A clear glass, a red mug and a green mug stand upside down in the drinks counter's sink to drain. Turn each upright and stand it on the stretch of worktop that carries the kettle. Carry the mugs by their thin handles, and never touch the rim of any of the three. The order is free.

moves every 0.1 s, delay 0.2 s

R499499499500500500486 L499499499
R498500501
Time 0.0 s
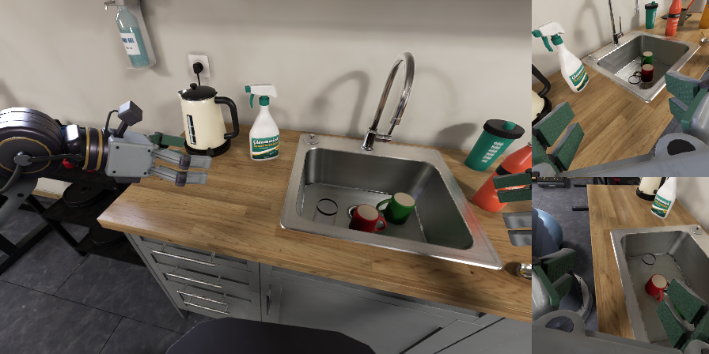C542 R596573312431562537557514581112e638601213 L463568340572548550562486423112e361598256

R496501505
R492505512500500501500
R488509520
R483513528500499501500
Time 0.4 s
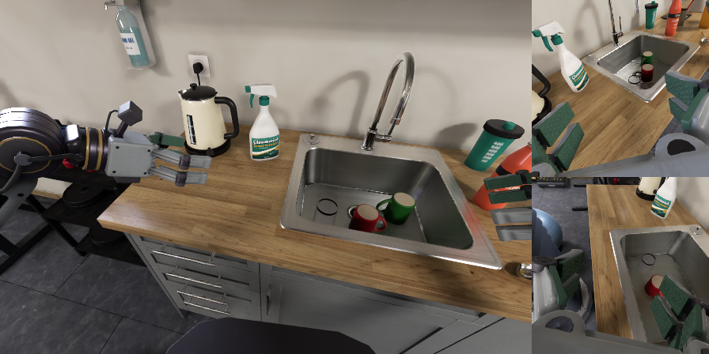C542 R595574314431562537556515581098e638601214 L463568340572548550562486423112e361598256

R479518535500499501500
R479520536
R481519532500499500500
R482518528500499499500
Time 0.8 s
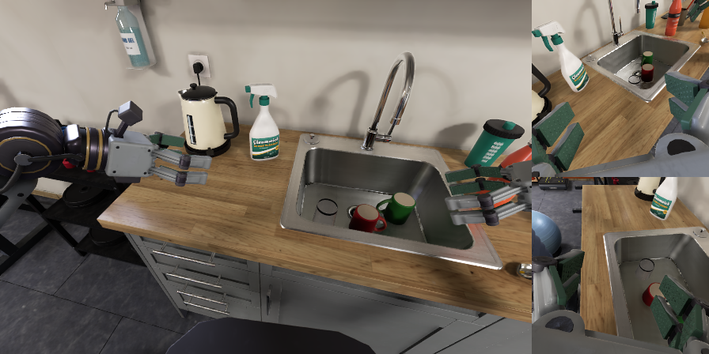C542 R587581327429561535555517582098e642595219 L463568340572548550562486423112e361598256

R483518526500500498500e503493522
R484518524500500497500e494511528
R483518524500500496500e488521532
R481522527499500495500e486519535
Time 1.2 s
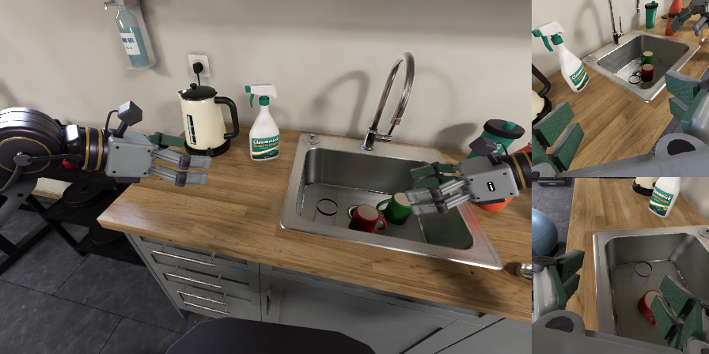C542 R580590339430563533554516583098e645589228 L463568340572548550562486423112e361598256

R479528530499499493500e484515538
R477532531499499491500e481514540
R477535531498499490500
R477537530497499488500
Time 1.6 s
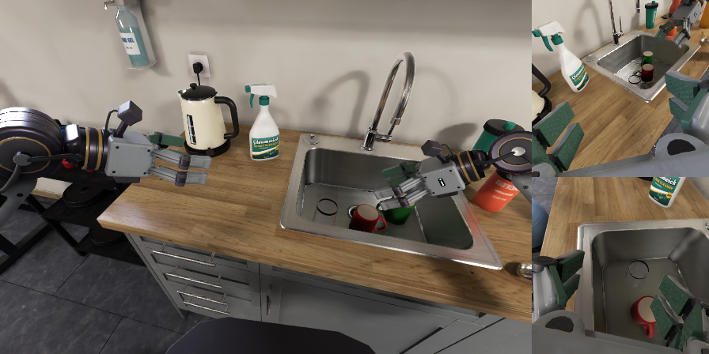C542 R571602352435570531554513583098e639596243 L463568340572548550562486423112e361598256

R478539529497498487500
R479539528498498486500
R480539526498499486500
R483535522497499487500
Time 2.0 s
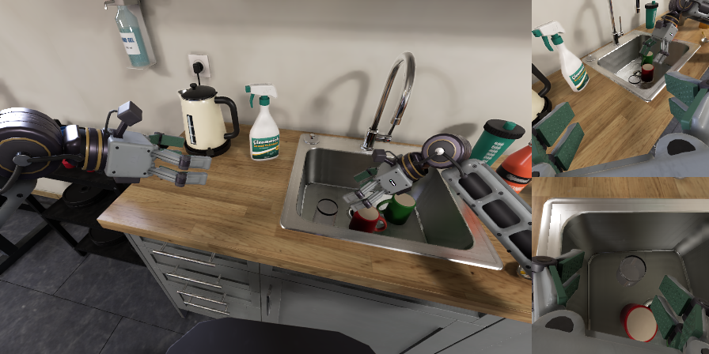C542 R562619365447581525553508585098e630601260 L463568340572548550562486423112e361598256

R486529518498499489500
R490521513499500491500
R494513507499500494500
R498506503500500497500 L501498498
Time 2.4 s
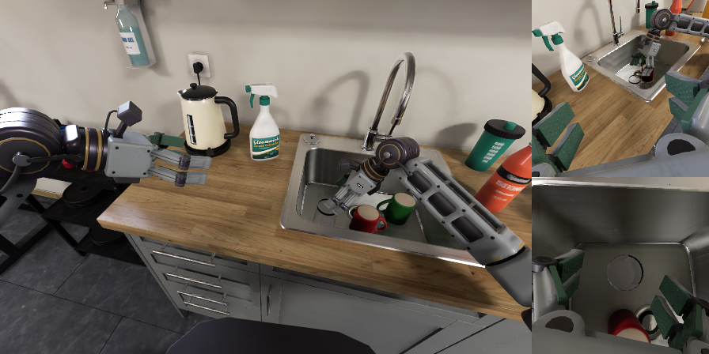C542 R555634375462590521552502586098e620602273 L463568340572548550562486423112e362599255

hold
hold
hold
R500499499
hold
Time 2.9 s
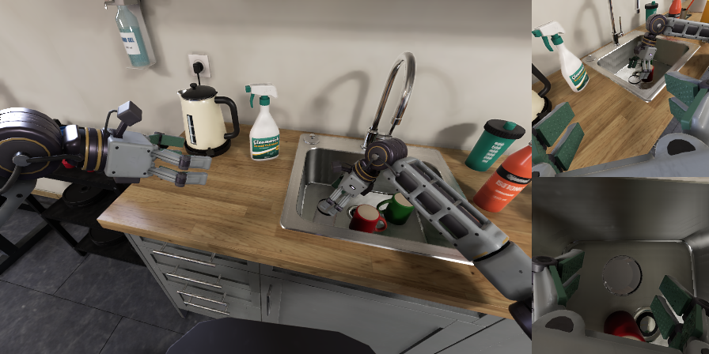C542 R554637376466592521552500586098e617602276 L464568340572548550562486423112e361599256

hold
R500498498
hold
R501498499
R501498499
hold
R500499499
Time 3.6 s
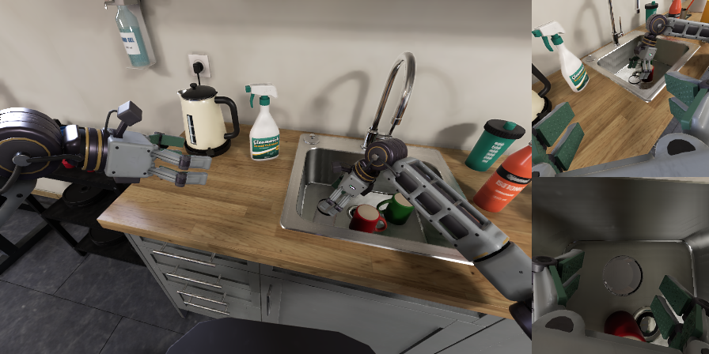C542 R554636376466592521552500586098e617602276 L464568340572548550562486423112e361598256

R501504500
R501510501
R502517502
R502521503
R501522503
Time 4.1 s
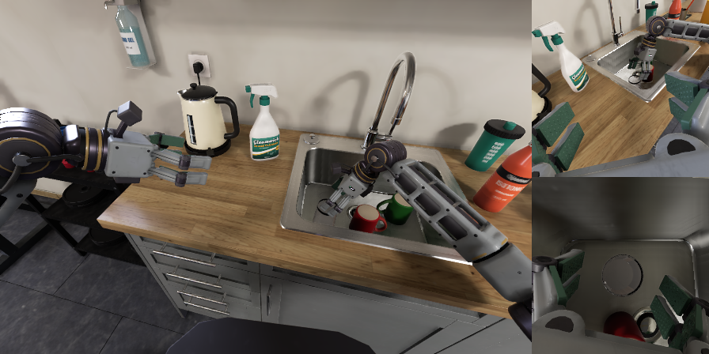C542 R554639377466592520552500586098e617603276 L464568340572548550562486423112e361598256

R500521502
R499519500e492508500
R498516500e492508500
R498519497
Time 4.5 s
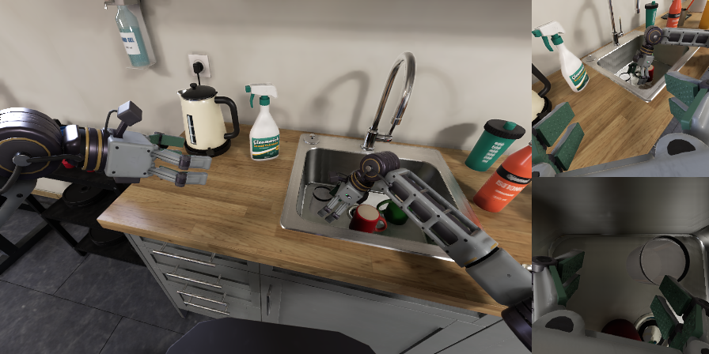C542 R554649378466592520552500586098e615605275 L464568340572548550562486423112e361598256

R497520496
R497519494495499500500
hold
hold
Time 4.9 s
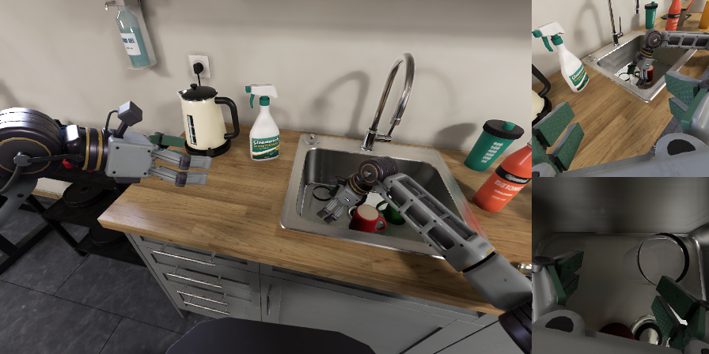C542 R554651381466591525552496585098e614607275 L464568340572548550562486423112e362599256

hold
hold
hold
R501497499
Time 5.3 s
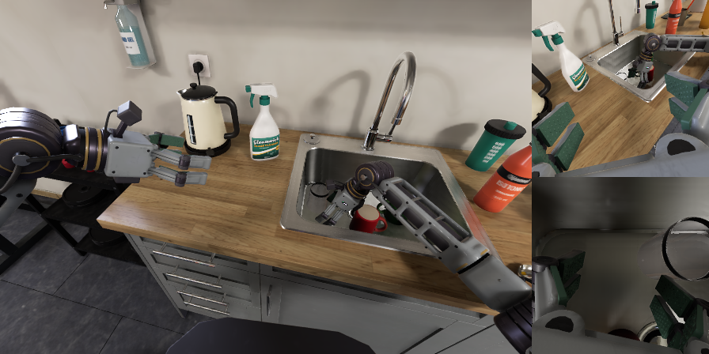C542 R553656378466592521552500586097e613608274 L463568340572548550562486423112e361598255

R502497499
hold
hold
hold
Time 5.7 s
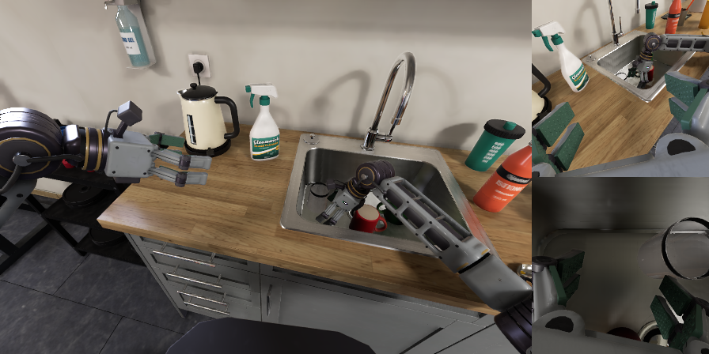C542 R554655379466592520552500586098e613607274 L464568340572548550562486423112e361598256

R501493498500501500500
R502486498500503500500
R503477499500506500500
R504472501501509501500
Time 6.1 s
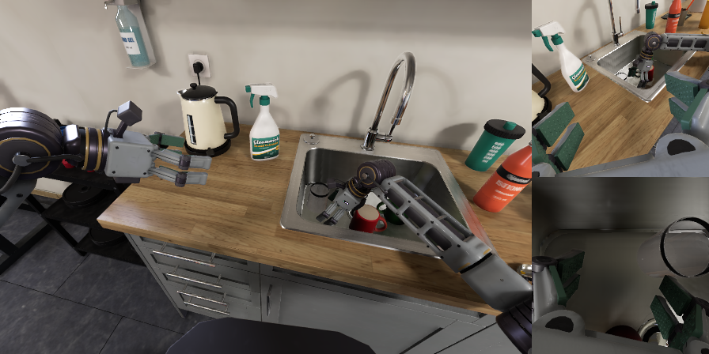C542 R554653378467592521553500585098e614607274 L464568340572548550562486423112e361598256

R501475510501510501500
R498483520500510501500
R494490531500510501500
R492496536501510500500
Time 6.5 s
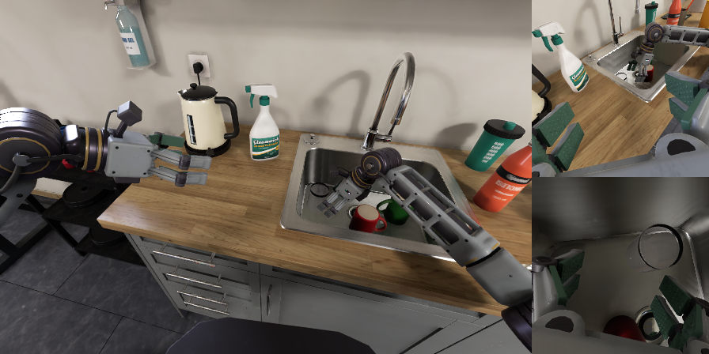C542 R555643382469591526564500577098e615605275 L463568340572548550562486423112e361599256

R492504531501508500500
R494510523501506500500
R496516513
R498520505501501500500
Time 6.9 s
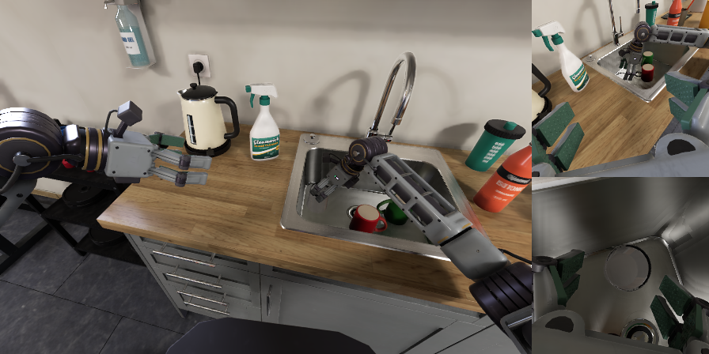C542 R552644396472591530573501568098e606602285 L464568340572548550562486423112e362598255

R499521501
R499517501
R500512500
R500507499
